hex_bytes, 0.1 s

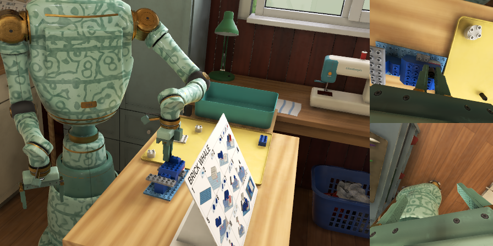R -428 866 1126, 0 100 0, -92 0 -39, 110. L -12 709 1216, 0 100 1, 34 0 94, 14. Base. Camera 1579, 3 43 90, 100 -7 0

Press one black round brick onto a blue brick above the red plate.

800800800800800800000803804805800800800BBB800800800
